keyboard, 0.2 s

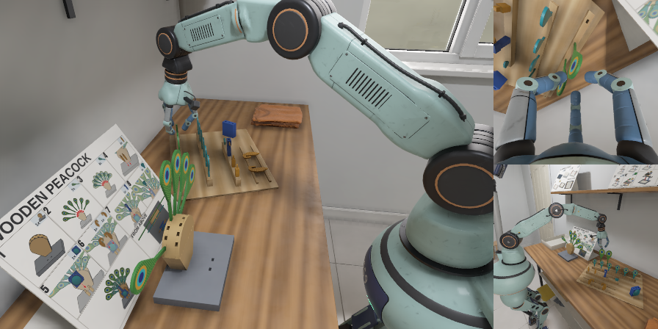R -206 387 843, -13 98 13, -96 -9 -25, 33, tips 0 -24 146, 21 12 146, -21 12 147. Base. Camera 595, 1 52 85, 100 -2 0

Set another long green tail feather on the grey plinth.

> a1 f3 w1
